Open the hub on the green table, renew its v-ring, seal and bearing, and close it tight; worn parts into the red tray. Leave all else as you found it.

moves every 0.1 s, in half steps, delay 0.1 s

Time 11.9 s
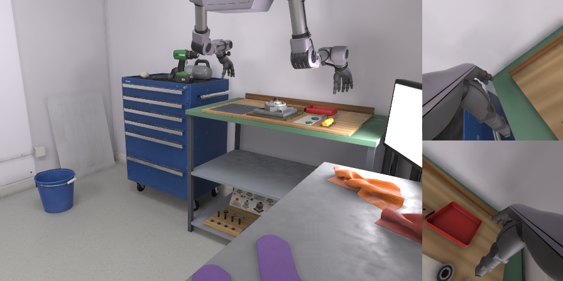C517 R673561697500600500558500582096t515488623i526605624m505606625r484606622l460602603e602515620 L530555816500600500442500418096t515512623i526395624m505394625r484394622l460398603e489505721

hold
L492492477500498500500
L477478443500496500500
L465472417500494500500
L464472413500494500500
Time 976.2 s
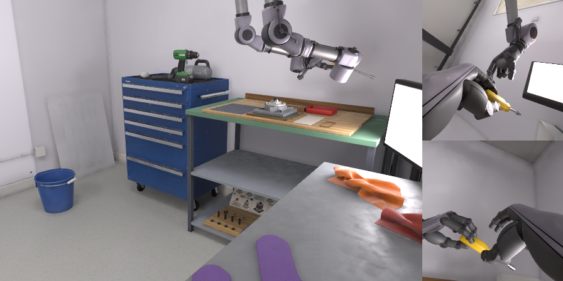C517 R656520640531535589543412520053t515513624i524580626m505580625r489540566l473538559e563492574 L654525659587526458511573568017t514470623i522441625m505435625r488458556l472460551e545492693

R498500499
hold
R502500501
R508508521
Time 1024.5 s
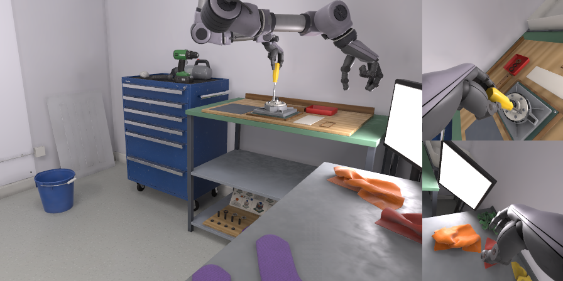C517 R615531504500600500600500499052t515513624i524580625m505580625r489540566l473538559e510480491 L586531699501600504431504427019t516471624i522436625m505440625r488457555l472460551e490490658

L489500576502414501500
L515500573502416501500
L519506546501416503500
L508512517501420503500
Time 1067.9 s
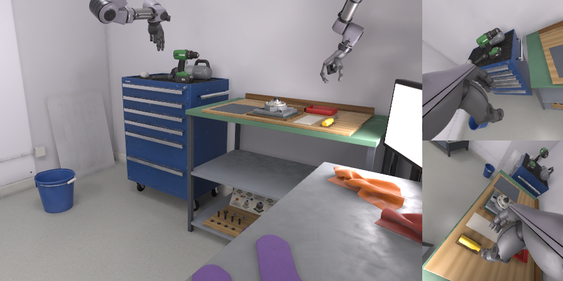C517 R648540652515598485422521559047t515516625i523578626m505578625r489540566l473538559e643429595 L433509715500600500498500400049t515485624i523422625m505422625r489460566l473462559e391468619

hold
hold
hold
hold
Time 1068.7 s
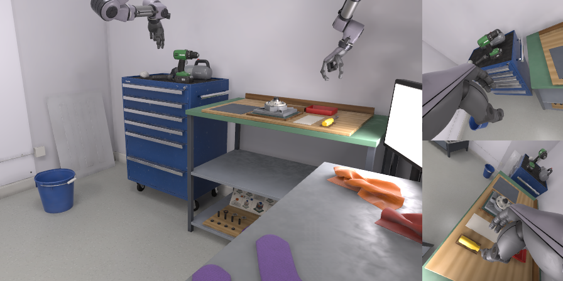C517 R648538652515598485422521559047t515516625i523578626m505578625r489540566l473538559e642429593 L433507715500600500498500400049t515485624i523422625m505422625r489460566l473462559e393467618

hold
hold
hold
hold
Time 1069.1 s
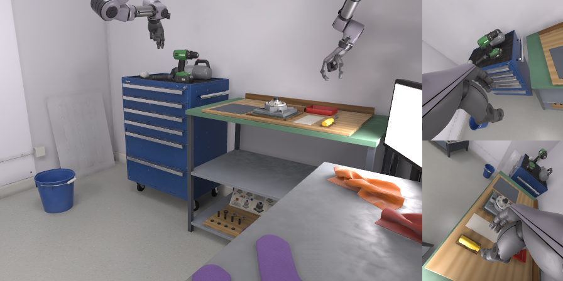C517 R648538652515598485422521559047t515516625i523578626m505578625r489540566l473538559e642429593 L433507715500600500498500400049t515485624i523422625m505422625r489460566l473462559e393467618

done
